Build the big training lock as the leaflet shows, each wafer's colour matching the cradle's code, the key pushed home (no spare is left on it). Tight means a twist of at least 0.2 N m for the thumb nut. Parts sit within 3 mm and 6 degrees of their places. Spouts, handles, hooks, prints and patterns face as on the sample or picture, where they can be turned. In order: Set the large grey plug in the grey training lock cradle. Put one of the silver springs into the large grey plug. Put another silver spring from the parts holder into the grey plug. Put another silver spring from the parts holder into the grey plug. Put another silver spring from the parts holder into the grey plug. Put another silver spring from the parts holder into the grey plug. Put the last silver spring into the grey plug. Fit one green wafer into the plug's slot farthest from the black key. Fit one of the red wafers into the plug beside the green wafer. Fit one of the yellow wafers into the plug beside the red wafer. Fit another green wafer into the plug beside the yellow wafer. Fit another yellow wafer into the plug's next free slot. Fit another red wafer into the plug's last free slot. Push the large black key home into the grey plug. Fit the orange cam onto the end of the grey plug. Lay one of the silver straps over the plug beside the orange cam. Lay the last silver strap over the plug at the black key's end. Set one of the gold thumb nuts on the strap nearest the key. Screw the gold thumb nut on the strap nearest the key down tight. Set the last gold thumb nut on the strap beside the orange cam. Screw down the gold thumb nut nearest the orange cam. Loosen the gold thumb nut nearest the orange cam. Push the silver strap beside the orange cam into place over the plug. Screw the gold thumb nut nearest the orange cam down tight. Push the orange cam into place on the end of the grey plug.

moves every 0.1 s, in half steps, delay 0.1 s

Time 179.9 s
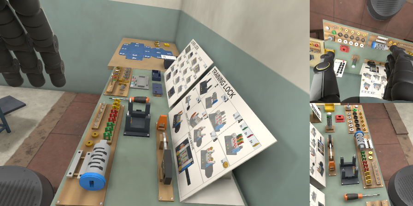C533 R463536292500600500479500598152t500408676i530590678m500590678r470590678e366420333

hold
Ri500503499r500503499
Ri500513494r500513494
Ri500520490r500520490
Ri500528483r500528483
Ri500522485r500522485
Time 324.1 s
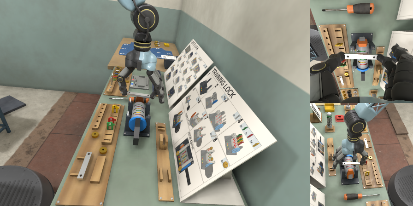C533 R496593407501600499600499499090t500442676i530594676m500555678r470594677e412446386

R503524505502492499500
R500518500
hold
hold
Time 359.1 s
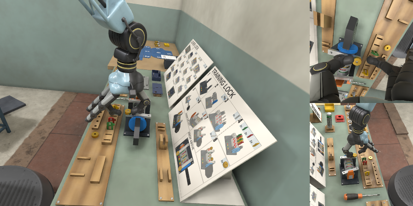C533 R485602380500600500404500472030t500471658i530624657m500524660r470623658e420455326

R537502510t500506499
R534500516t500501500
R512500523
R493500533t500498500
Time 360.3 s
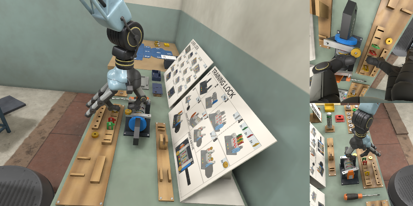C533 R482602387500600500404500472029t500471658i530624657m500524660r470623658e420453331

R515502456
R509502450t500505499
R512504467
R526504493t500508498
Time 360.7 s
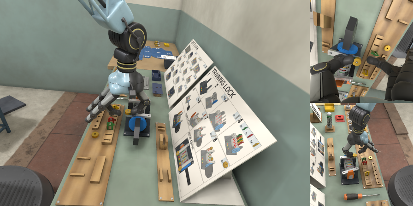C533 R485602379500600500404500472030t500471658i530624657m500524660r470623658e420454326

R536500512t500506499
R534498516t500501500
R512500523t500499500
R493500533t500498500
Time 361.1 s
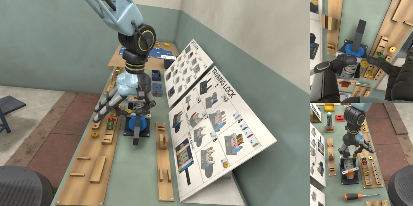C533 R491603382499600500404499473029t500475658i530624657m500527660r470623658e423458328

R493500547
R498500547m500494498
R487500527m500491497
R468498504m500491497
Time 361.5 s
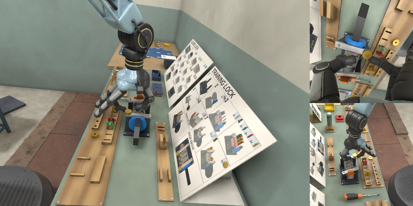C533 R489603390500600500404500473029t500474657i530624657m500526660r470623658e424457332

R456498490m500497499
R462500484m500501500
R487500475m500502501
R510500468
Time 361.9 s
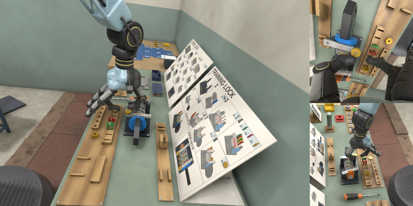C533 R482602388500600500404500472028t500472658i530624657m500523659r470623658e420453331

R516502453
R516502440
R515502460t500505498
R524504490t500507498
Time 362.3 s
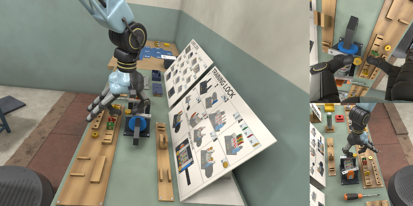C533 R485602379500600500404500472030t500471658i530624657m500524660r470623658e420454326

R536502512
R535500518t500501500
R513500525
R493500533
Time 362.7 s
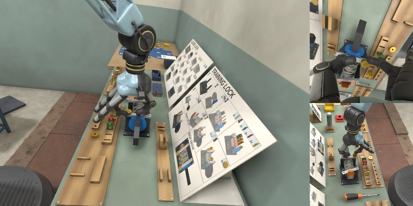C533 R491603382499600500404499473030t500474658i530624657m500527661r470623658e423458328

R491498548
R494498553m500494498
R487500530m500491497
R469500501m500493497
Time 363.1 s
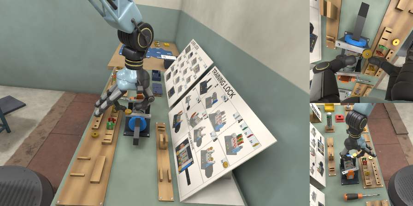C533 R489603390500600500404500473028t500474657i530624657m500525660r470623658e424457333

R457498487m500498500
R464498483m500501501
R499500478
R531500472
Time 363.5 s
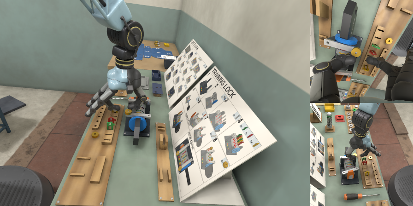C533 R482602388500600500404500472027t500474658i530624657m500524660r470623658e420453331

R535494472
R523486472t500497501
R505490488
R499496503
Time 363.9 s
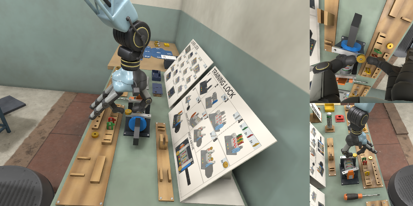C533 R487601383500600500404500473027t500474658i530624657m500524660r470623658e421455329

R498500505
hold
hold
hold
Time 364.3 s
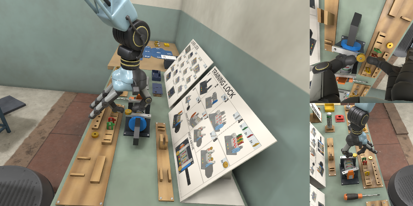C533 R487601384500600500404500473027t500473658i530624657m500524660r470623658e421454329

Rt500504500m500496500
Rt500506500m500495500
Rm500495500
Rt500504500m500495500
R500500500t500498500m500495500
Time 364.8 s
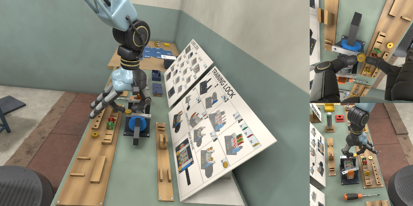C533 R487601384500600500404500473019t500477658i530624657m500519660r470623658e421454329

Rt500500499m500496498r500501499
Rt500506496i500495504m500489493r500498501
Rt500511494i500493506m500482489r500495505
Rt500513493i500492506m500479487r500492506
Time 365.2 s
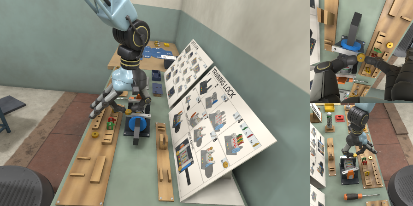C533 R487601384500600500404500473018t500477658i530621660m500518660r470619662e421454329

Rt500514493i500492506m500478487r500492506
R500500500500508500500i500492506r500492506
R500500500500522500500i500492505r500492505
R500500500500532500500i500492505m500477487r500493504
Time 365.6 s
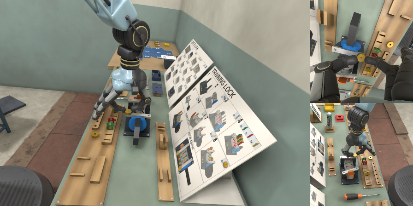C533 R487601384500600500402500480017t500478658i530611667m500518660r470610669e420454330

R500500500500534500500i500492505r500495503
R501500502500534500500i500492505r500493504
R501500502500534500500i500492505r500493504
R501500502500536500500i500492504r500495502
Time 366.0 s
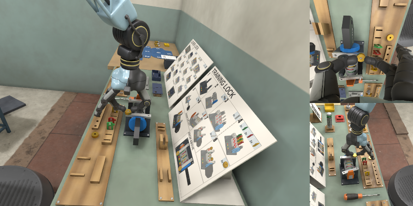C533 R487601384500600500400500505016t500478658i530601673m500518660r470601674e420452334

R501500502500536500500r500497501
R501500502500530500500r500497501
R500500500500520500500i500497501r500496502
R500500500500496500500
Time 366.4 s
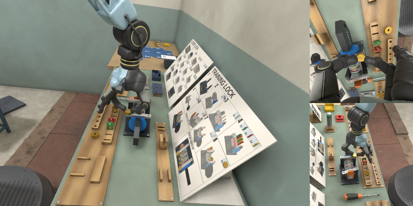C533 R487601385500600500403500526016t500478658i530596676m500518660r470597675e419451337

hold
hold
hold
hold
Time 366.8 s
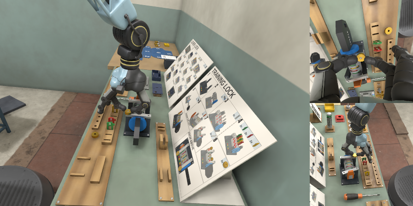C533 R487601385500600500402500522018t500477658i530594676m500518660r470595676e419451336

Rt500510495m500484492
Rt500503499m500495498
Rt500499500m500501500
hold
Rt500498500
Rt500498500i500504498m500503500r500504498
Rt500496500i500509496m500505500r500509496
Rt500498500i500516492m500504500r500517491
Ri500517490r500516490
Ri500516489r500513491
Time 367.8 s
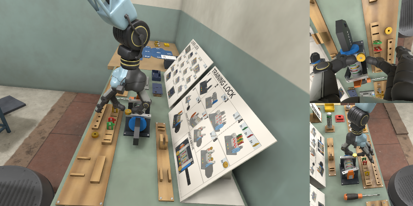C533 R487601385500600500402500522024t500475658i530611667m500522661r470611668e419451336

R500496500i500514489r500510492
R500484500i500510492r500511491
R499470498500506500500t500499500i500507495m500502500
R497462499500520500500t500497500m500504500
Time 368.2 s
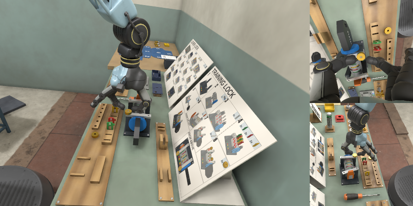C533 R487597384500600500403500525026t500474658i530624658m500523661r470623658e417449336

R492466498500532500500
R477492492500540500500r500501499
R461520482500548500500
R444546476500560500500
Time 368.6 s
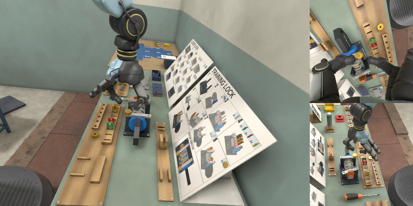C533 R482596382500600500414500551031t500472658i530624657m500526661r470624657e413444339

R432560471500570500500
R424566468500576500500
R426564467500574500500
R435554471500564500500
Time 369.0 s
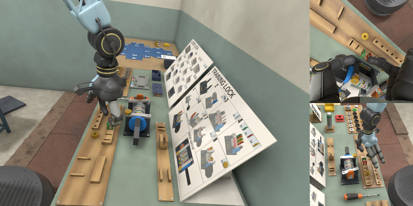C533 R466610376500600500454500589031t500472658i530624657m500526661r470624657e412442347

R449544477500550500500
R469536485501532502500
R486526494501514502500
R496514497
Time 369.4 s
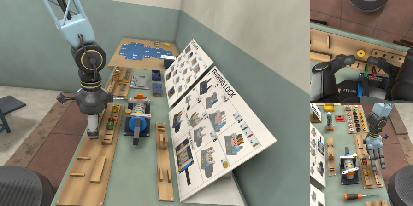C533 R459618372500600501479499598031t500472658i530624657m500526661r470624657e414444351

hold
hold
hold
hold
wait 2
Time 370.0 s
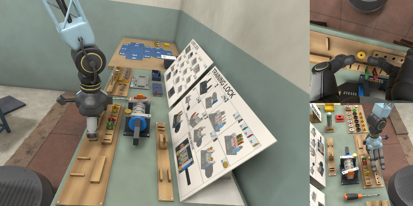C533 R459618372500600501479499598031t500472658i530624657m500526661r470624657e414444351

R498506501
R498514501
R498518501
R500514500497502499500t500503500m500498500
R500508500t500506500m500494500
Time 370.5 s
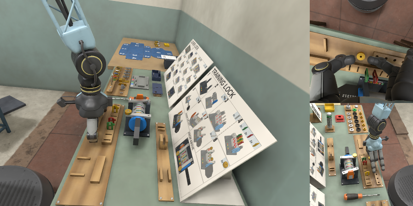C533 R458621372500600500479500598031t500472658i530624657m500526661r470624657e417446353

R501504502500500500500
Rm500494500
R499500498t500503500m500494500
R498500501m500494500
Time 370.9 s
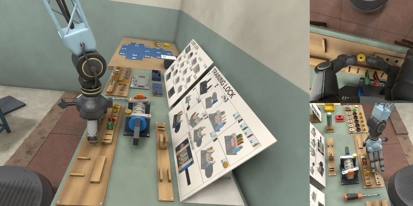C533 R459622372500600500479500598019t500477658i530624657m500520661r470624657e417446353

Rt500498499m500499499
Rt500500498i500499501m500496497r500499501
Rt500503498i500496504m500494496r500494505
R500498500t500505497i500492506m500493496r500493506
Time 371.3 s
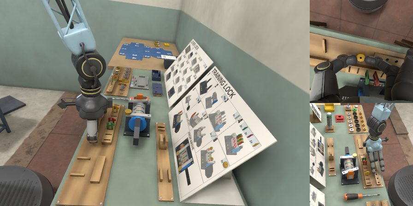C533 R458622372500600500479500598018t500476658i530624658m500518660r470624658e417446353

R500488500t500505498i500492507r500492506
R500476500500498500500t500506498i500492506m500492497r500492506
R502460504500492500500i500492506r500492506
R506450508500486500500i500492506r500492505
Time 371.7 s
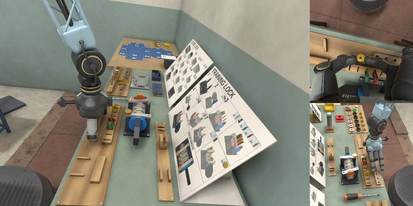C533 R458619373500600500478500598018t500477658i530614665m500518660r470614665e413443352

R520456525500484500500i500492505r500492505
R535464545500480500500t500505497r500492505
R548468560500476500500i500497501r500492505
R555464568500474500500i500496502r500492504
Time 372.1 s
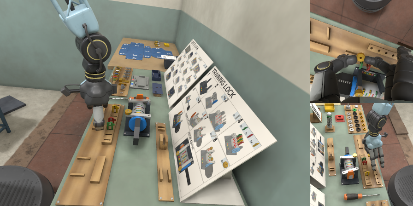C533 R464609380500600500464500593018t500477658i530605672m500518661r470605671e411441352

R556462572500474500500i500494503r500493503
R556464575500474500500i500493504r500494503
R555464573500474500500
R553464569500474500500i500496502
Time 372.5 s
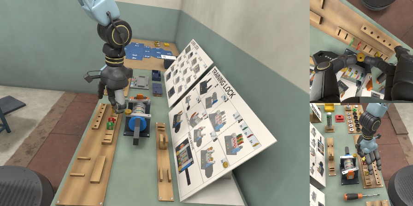C533 R476601396500600499446500584018t500477658i530599675m500518661r470596676e415444355

R546470557502478499500
R535478545502484499500
R521492527502490499500
R509504513
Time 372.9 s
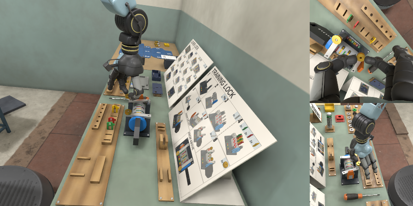C533 R485595407500600500434500575018t500477658i530596676m500518661r470595676e418447357

R505506504500498500500
hold
hold
hold
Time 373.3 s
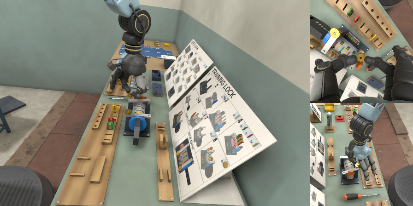C533 R486596408500600500433500574018t500477658i530596676m500518661r470595676e419448357

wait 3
R498502501
R498506501
R500506500
R500506500
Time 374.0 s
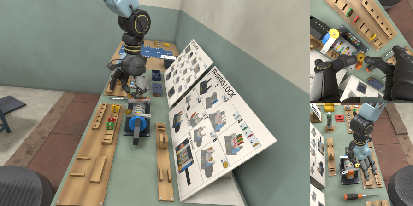C533 R486597408500600500433500574018t500477658i530596676m500518661r470595676e419448357

R500506500
hold
R499502498
hold
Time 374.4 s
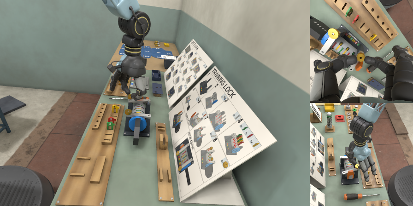C533 R486598408500600500433500574018t500477658i530596676m500518661r470595676e420449358

R500500500
hold
hold
R500506500
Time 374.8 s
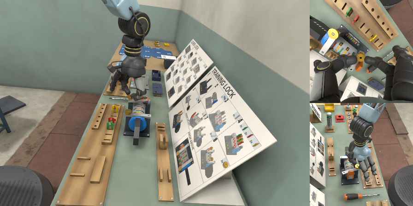C533 R486598408500600500433500574018t500477658i530596676m500518661r470595676e420449358

R500510500500502500500
R500508500500512500500
R498502501500522500500t500504498i500499500m500494497
R500502500500528500500t500501499m500498499
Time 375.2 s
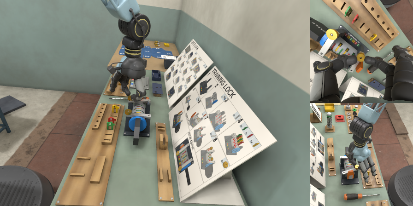C533 R486600408500600500438500578018t500477658i530596676m500518661r470595676e420449359

R500502500500526500500t500500501i500501500m500501500
R500502500500516500500t500499500i500501500
Rt500498500m500501500
Rm500502500
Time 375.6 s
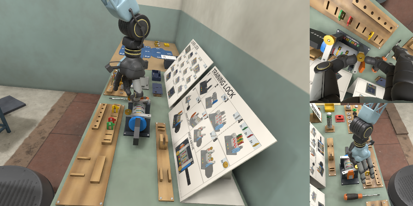C533 R486600408500600500450500587019t500476658i530597676m500518660r470595676e420449361

Rt500496500m500504500
Rt500496500i500509495m500506500r500510495
R500504500t500498500i500516491r500517491
R500514500i500516490r500517490
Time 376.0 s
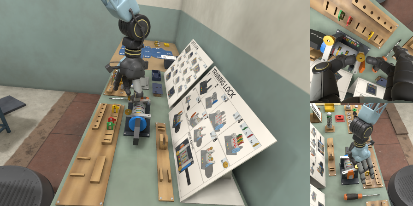C533 R486600408500600500450500587028t500473658i530604672m500524661r470603672e420449361

R502518495i500515490r500515490
R507512483t500501500i500512491r500512491
R515502481i500510492r500511491
R526498493i500506495m500499499
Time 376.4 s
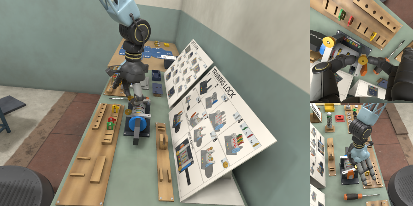C533 R488603406500600500450500587033t500473658i530621660m500529661r470620661e422451360

R527500508m500495498r500504496
R512502523i500502498m500493498r500502498
R492500532m500493498
R479498534m500498499
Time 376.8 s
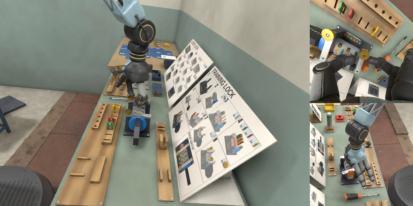C533 R490603410500600500450500587027t500473658i530624658m500524660r470624657e423453362

R476498519m500501500
R473500496
R460502485
R452500487t500505498
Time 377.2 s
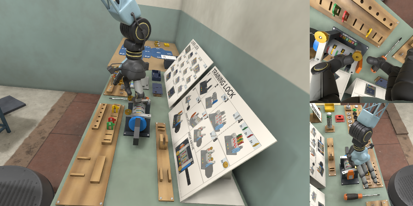C533 R485603410500600500450500587034t500468660i530625657m500524660r470624657e421450362

R462500489t500508497
R488500482t500509497
R512500467t500507497
R523500458
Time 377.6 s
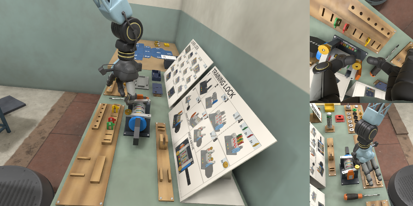C533 R482603406500600500450500587026t500475657i530625657m500525660r470624657e419448360

R525500475t500499500
R527500504t500498501
R530500522t500497501
R540500524m500497500
